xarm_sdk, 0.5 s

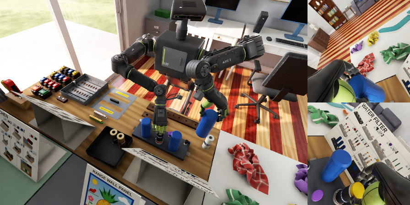R 486 117 162, 1 0 -100, 88 48 1, 32, tips 15 23 124, 21 70 125, 4 71 125, -12 64 122, -28 67 109. L 488 320 401, 0 -1 -100, 18 -98 1, 51, tips 15 -15 124, 20 -81 126, 4 -82 125, -12 -74 121, -28 -77 109. Base. Camera 964 272 891, -63 -28 -72, -46 89 5
right.set_servo_cartesian([485.7, 117.2, 162.0, 179.7, 0.3, 118.9])
right.set_gripper_position(287)
right.move_thumb(15.0, 22.9, 123.9)
right.move_index(20.8, 69.8, 125.4)
right.move_middle(3.9, 70.8, 125.3)
right.move_ring(-12.3, 64.4, 121.7)
right.move_little(-27.5, 66.7, 108.9)
left.set_servo_cartesian([488.3, 319.6, 400.5, 179.5, 0.1, 10.2])
left.set_gripper_position(455)
left.move_thumb(15.0, -15.1, 124.3)
left.move_index(20.3, -80.9, 125.5)
left.move_middle(3.6, -82.2, 125.3)
left.move_ring(-12.2, -74.2, 121.2)
left.move_little(-27.6, -77.2, 109.3)
base.move(0.0, 0.0, 0.0)

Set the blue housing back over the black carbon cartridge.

right.set_servo_cartesian([485.0, 116.4, 160.7, 180.1, 0.4, 119.8])
right.set_gripper_position(383)
right.move_thumb(14.9, 15.5, 124.0)
right.move_index(20.9, 77.9, 125.5)
right.move_middle(3.9, 78.6, 125.2)
right.move_ring(-12.3, 74.1, 121.7)
right.move_little(-27.5, 75.9, 108.9)
left.set_servo_cartesian([488.2, 319.7, 400.8, 179.5, 0.1, 10.2])
left.set_gripper_position(326)
left.move_thumb(17.5, -54.2, 112.3)
left.move_index(18.9, -57.8, 121.4)
left.move_middle(4.2, -67.4, 121.6)
left.move_ring(-12.0, -71.7, 121.2)
left.move_little(-27.5, -77.3, 109.3)
